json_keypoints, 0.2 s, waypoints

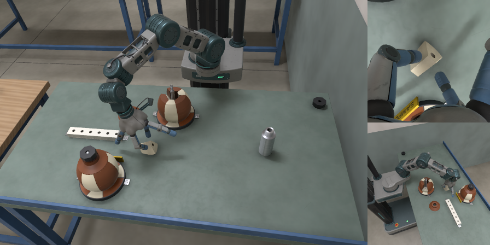R 600 -168 916, -1 26 -97, 100 5 0, 39, tips 0 -29 158, 124 0 138, 0 29 157, -124 0 138. Base. Camera 1253 166 1785, -65 -17 -74, -16 98 -9
{"arm": {"points": [601.6, -199.0, 1031.9, 570.6, -169.4, 916.0, 629.7, -166.4, 916.1], "thumb": [0.0, -29.0, 157.6], "index": [123.6, 0.0, 138.3], "middle": [0.0, 29.2, 157.3], "ring": [-124.1, 0.0, 137.9]}, "base": [0.0, 0.0, 0.000]}

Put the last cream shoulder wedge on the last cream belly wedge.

{"arm": {"points": [600.9, -197.1, 1007.9, 570.4, -167.1, 892.0, 629.2, -164.7, 892.1], "thumb": [0.0, -28.8, 157.1], "index": [123.9, 0.0, 138.1], "middle": [0.0, 29.3, 156.8], "ring": [-123.7, 0.0, 138.3]}, "base": [0.4, 0.0, 0.000]}
